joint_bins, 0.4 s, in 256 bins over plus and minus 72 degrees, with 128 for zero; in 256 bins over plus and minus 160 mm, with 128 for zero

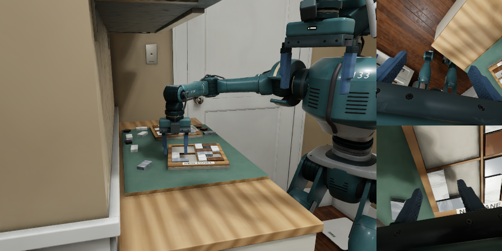R joints 73 70 -73 96 -95 92 -28, 449 -403 54, 0 0 -100, -80 60 0, 63. L joints 133 18 -111 71 -50 98 -131, 480 96 335, 0 0 -100, 0 -100 0, 110. Torso joints 351. Base. Camera 1024 361 398, -62 -74 -25, -77 64 -1

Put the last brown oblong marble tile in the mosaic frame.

126 147 131 140 133 128 142 146 128 128 128 128 128 128 128 255 128 128 128 128
